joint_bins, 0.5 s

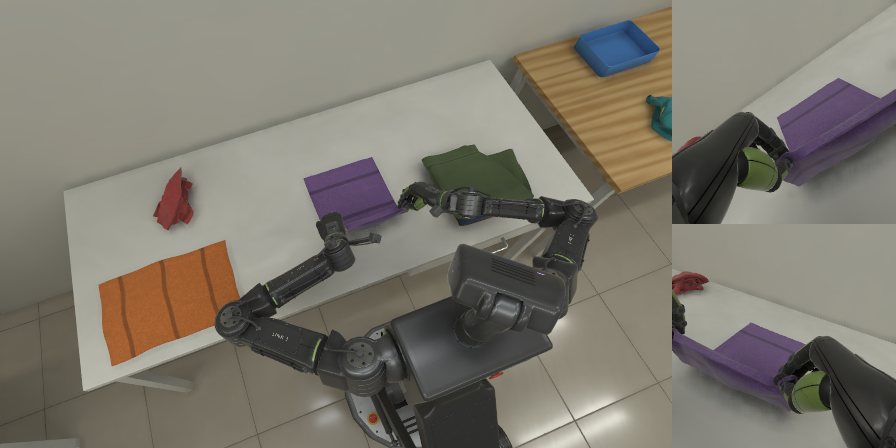R joints 53 56 -63 129 38 -54 77, 450 -93 942, 10 48 -87, 98 11 17, 0, tips 12 51 119, 21 55 125, 2 59 127, -13 49 122, -27 51 109. L joints 69 51 -79 133 30 -77 82, 450 121 939, 19 -14 -97, -98 6 -20, 0, tips 17 -47 121, 16 -62 125, 4 -56 124, -13 -53 121, -28 -55 110. Torso joints 403. Base. Camera -37 288 2066, 41 -13 -90, -35 -94 -2

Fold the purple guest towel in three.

110 134 125 140 113 129 139 0 128 128 128 128 128 128 128 128 128 128 128 128 128 128 128 114 131 122 140 118 123 136 0 128 128 128 128 128 128 128 128 128 128 128 128 128 128 128 128 128 128 128
